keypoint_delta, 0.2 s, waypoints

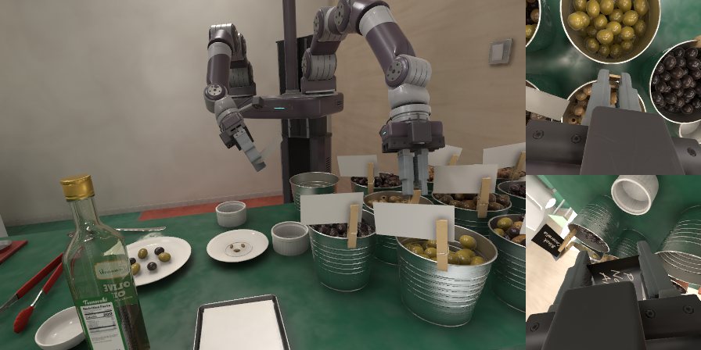R -27 172 694, 46 69 -56, 14 57 81, 55. L 267 199 501, -6 91 -40, -99 -3 10, 12. Camera 376, -2 29 96, 100 7 0

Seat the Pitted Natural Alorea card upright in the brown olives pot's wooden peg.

R500500500501503504499497496 L500494498503499499495499500
